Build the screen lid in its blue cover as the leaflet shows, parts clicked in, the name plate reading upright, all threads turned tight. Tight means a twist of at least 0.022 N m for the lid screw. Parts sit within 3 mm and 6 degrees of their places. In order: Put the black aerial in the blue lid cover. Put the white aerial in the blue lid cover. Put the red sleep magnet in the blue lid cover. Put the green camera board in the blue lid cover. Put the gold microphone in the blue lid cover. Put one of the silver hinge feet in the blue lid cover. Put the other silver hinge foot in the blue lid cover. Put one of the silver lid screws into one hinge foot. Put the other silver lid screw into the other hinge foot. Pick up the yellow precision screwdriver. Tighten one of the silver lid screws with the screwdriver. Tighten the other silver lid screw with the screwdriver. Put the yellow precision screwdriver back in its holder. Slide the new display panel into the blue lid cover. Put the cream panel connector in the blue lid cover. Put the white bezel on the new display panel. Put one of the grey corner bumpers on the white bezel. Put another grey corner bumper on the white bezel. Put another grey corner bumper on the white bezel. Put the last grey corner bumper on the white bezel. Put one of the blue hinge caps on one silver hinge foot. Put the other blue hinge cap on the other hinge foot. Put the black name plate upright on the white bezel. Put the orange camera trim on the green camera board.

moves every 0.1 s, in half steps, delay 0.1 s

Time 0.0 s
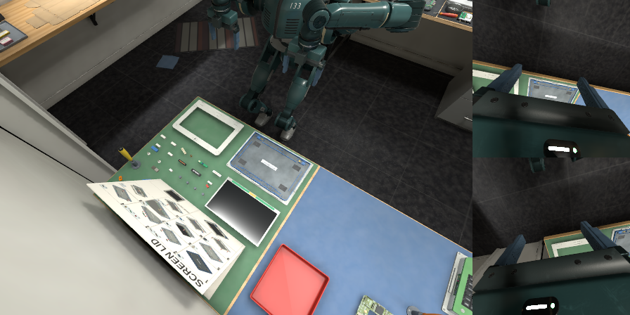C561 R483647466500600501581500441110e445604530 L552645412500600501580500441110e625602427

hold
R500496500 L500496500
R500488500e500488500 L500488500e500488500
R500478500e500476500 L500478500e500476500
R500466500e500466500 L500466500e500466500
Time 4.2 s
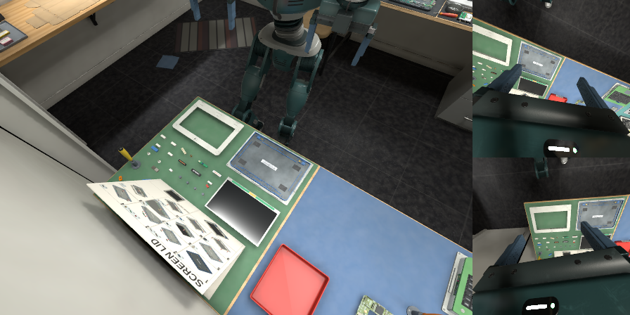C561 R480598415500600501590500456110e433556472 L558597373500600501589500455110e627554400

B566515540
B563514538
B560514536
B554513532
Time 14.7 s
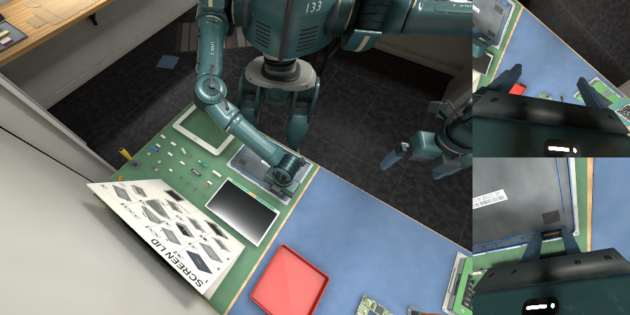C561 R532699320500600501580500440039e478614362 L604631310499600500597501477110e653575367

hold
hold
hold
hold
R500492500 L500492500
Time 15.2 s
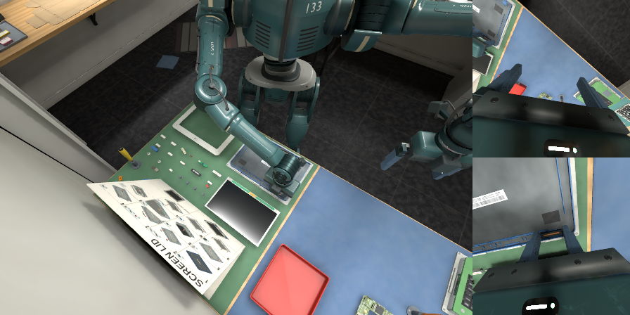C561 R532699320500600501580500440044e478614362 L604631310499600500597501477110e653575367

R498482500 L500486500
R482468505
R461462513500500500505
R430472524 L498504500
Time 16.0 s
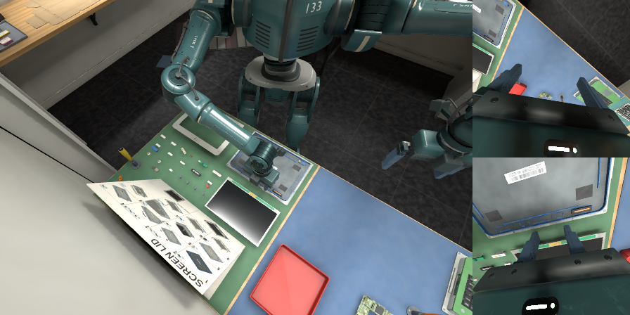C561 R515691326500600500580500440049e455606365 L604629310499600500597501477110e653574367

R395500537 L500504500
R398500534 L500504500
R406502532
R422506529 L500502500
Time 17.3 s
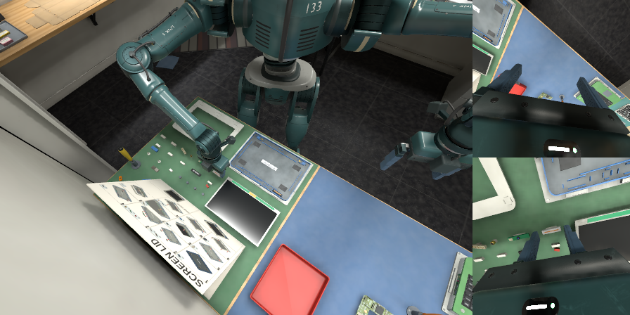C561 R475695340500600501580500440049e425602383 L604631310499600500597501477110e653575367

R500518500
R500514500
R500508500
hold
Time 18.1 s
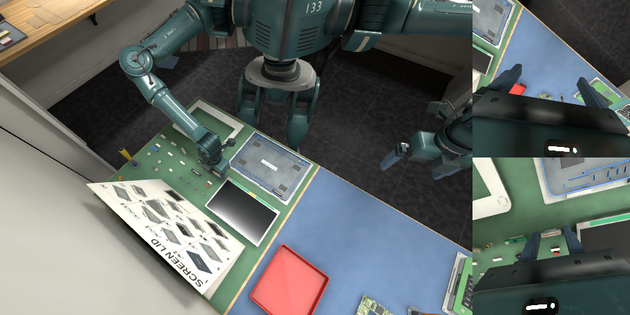C561 R475698340500600501581500441042e426604382 L604631310499600500597501477110e653575367

R500500500500500500460
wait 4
R500490500
R504480502
R523470506
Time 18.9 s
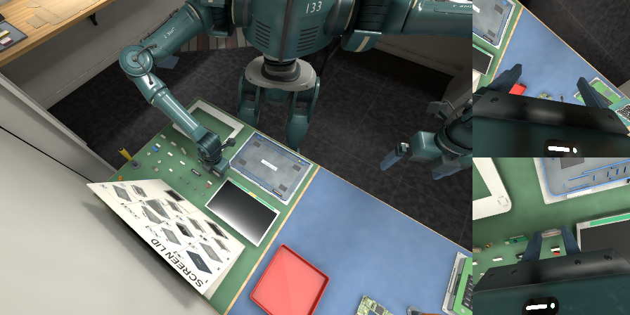C561 R475698340500600501581500441039e426604382 L604631310499600500597501477110e653575367

R545466512
R570474518
R582492523502500500500e539498465
R574510522
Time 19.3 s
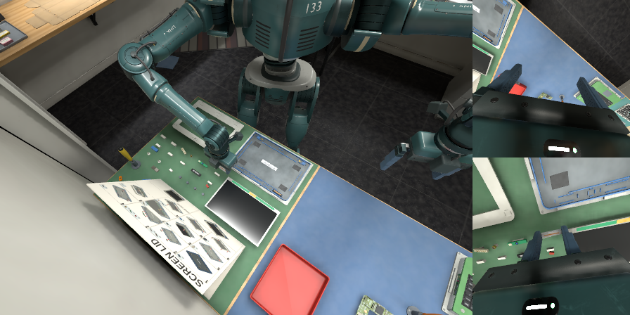C561 R484691342500600500581500441039e428601380 L604631310499600500597501477110e653575367

R555520515
R535526511
R516524505
R506516501
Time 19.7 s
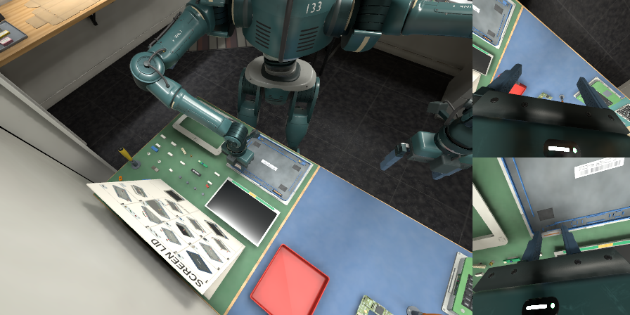C561 R496695346500600502581501441039e436604374 L604631310499600500597501477110e653575367

hold
hold
hold
R498502498
R498504496
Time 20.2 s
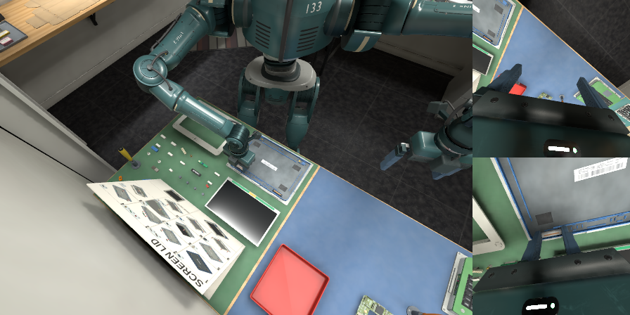C561 R497697346500600502581501441039e437606374 L604631310499600500597501477110e653575367

R500504498
R500504500
R500504500
R500506500
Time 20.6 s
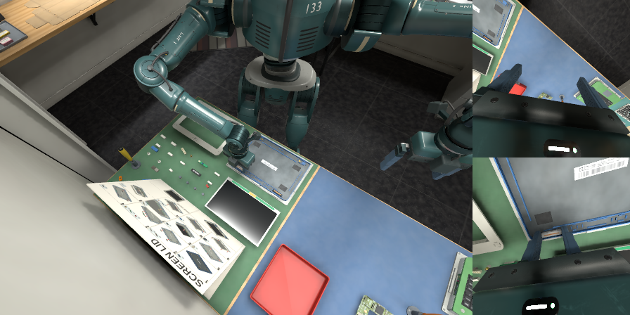C561 R497698346500600502581501441039e437606374 L604631310499600500597501477110e653575367

R500508500
R500510500498500500500
R500514500
R500518500 L500502498
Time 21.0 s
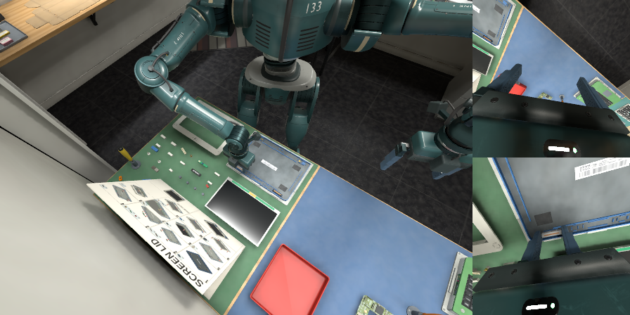C561 R497698346500600501581500441039e437607374 L604631310499600500597501477110e653575367

R500520500
R500518500
hold
hold
R500514500
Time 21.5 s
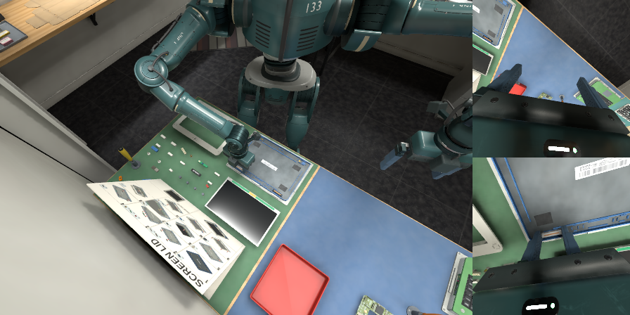C561 R497699346501600500580500441039e437607374 L604631310499600500597501477110e653575367

R500508500
R500504500
R500500500502500502510
R500498500500500502505
hold
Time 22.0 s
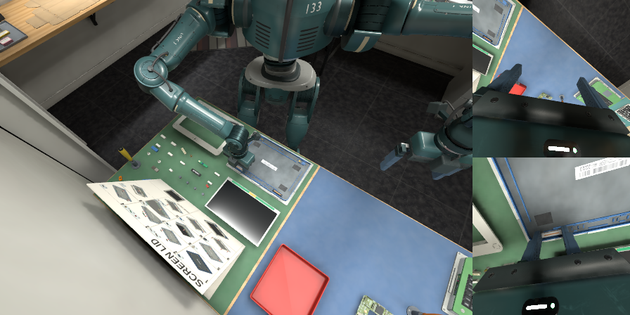C561 R497699346500600501580500441044e437607374 L604631310499600500597501477110e653575367

R500500500
hold
hold
R500492500 L500492500
R498482498 L500484500
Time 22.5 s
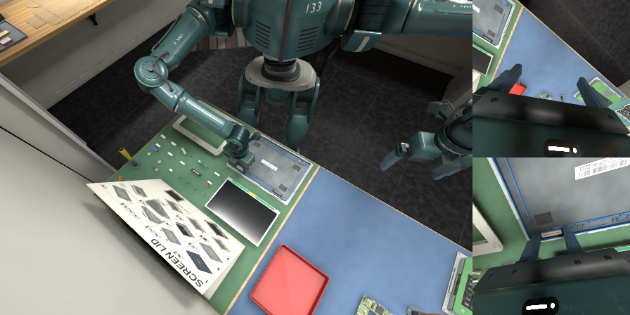C561 R497698346500600501580500441044e437607374 L604631310499600500597501477110e653575367

R481468490500506500500
R462462477502514500479 L500500500
R434474459502522500500 L500506500
R413490449500528500500 L500508500
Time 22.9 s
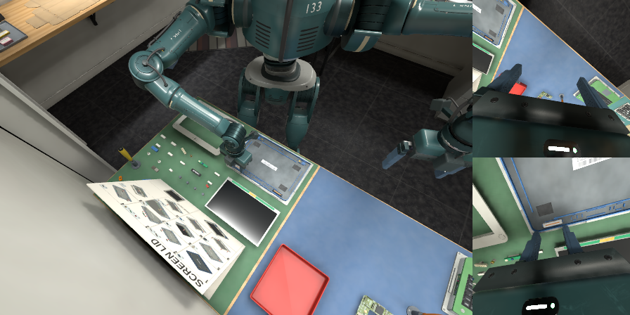C561 R493692344500600501577501437040e434603375 L604629310499600500597501477110e653574367

R407500445500532500500 L500506500
R415502449500530500500 L500504500
R428506458500524500500 L500504500
R441510465500516500500 L500504500
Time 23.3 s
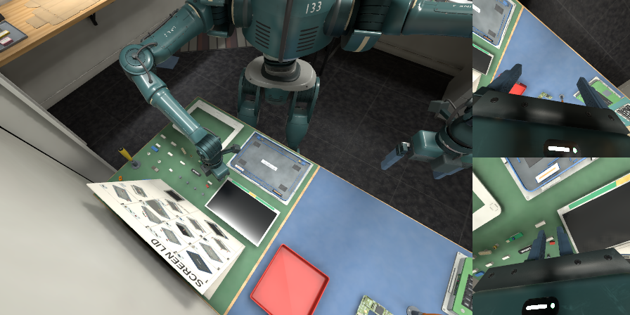C561 R474691332500600501562501421023e428602380 L604630310499600500597501477110e653575367

R460516475498508500500 L500504500
R477520486
R490514495
R498504498500500500500
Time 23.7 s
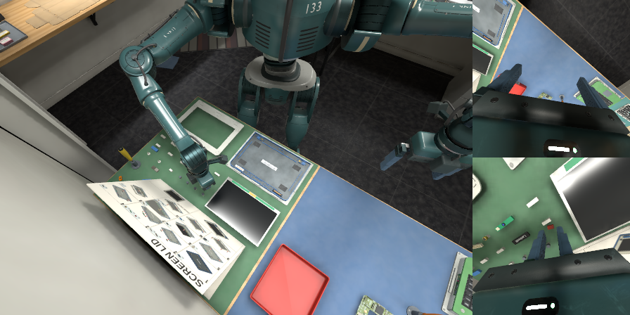C561 R465695327501600501555500417023e427604382 L604631310499600500597501477110e653575367

hold
hold
R500512500
R498522500
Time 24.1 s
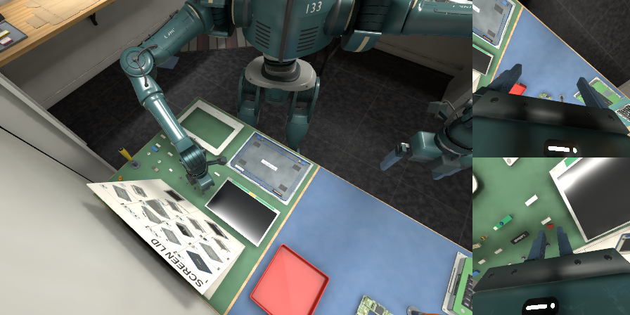C561 R465695326501600501555500417023e427605381 L604631310499600500597501477110e653575367

R498526502
R500520500
R500512500
hold
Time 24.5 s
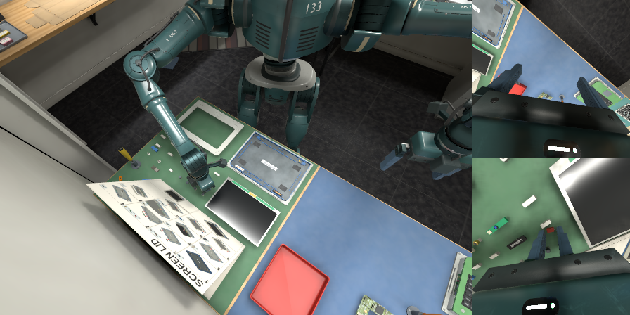C561 R464700326501600501555500417023e428607381 L604631310499600500597501477110e653575367

hold
R500500500500500500477
hold
hold
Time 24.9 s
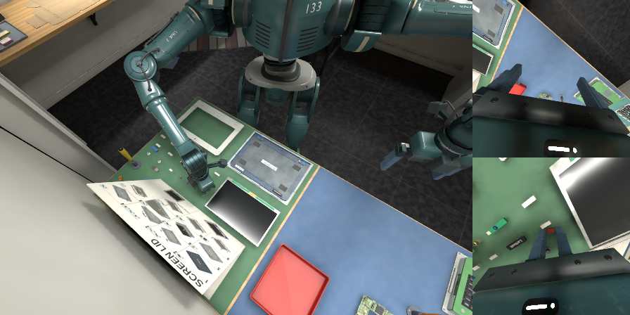C561 R464700327501600501555500417016e429608381 L604631310499600500597501477110e653575367

hold
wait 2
R500490500
R502480500500504500500e496482500
R510464499500516500500
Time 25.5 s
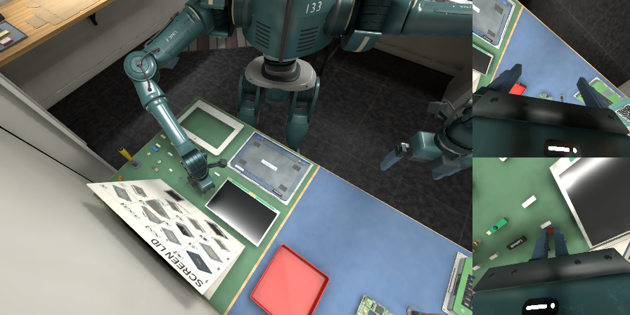C561 R464700327501600501555500417013e428607381 L604631310499600500597501477110e653575367

R520456500500530500500
R534466501500548500500
R546484500502564500500
R552496500502572502500
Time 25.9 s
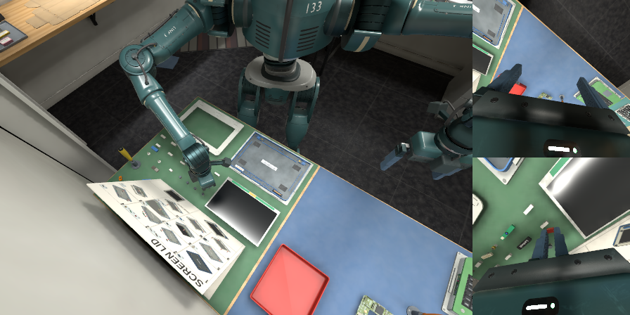C561 R469692327501600500536500407013e428603380 L604631310499600500597501477110e653575367

R552498500500576500500
R552500502500576500500
R550500502500574500500e526500480
R552500500500574500500
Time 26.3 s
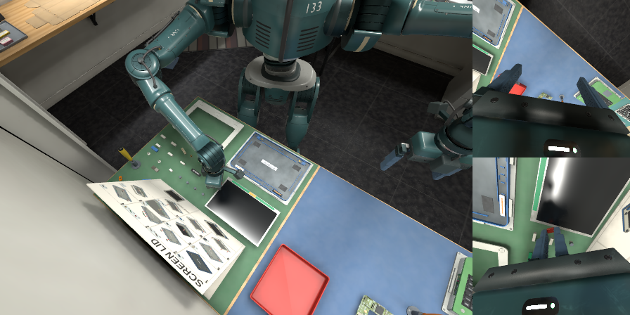C561 R480691327501600501482501402013e433604376 L604631310499600500597501477110e653575367

R552500500500574500500
R550500502500576500500
R550500500500576500500
R552500500500574500500
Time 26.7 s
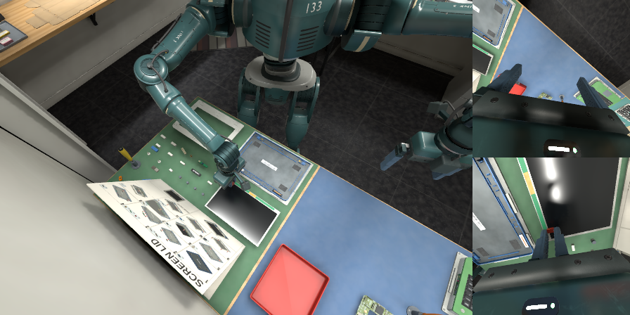C561 R491691327501600501432501426013e439605372 L604631310499600500597501477110e653575367

R552500502500574500500
R550500502500576500500
R550500500500576500500
R552500500500574502500e539502483
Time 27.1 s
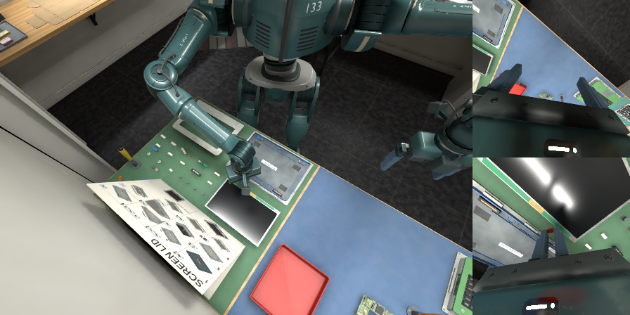C561 R502691327501600501404501474013e446607369 L604631310499600500597501477110e653575367

R552500500500574502500
R552500500500572500500
R550504500500568500500
R546510500500560500500
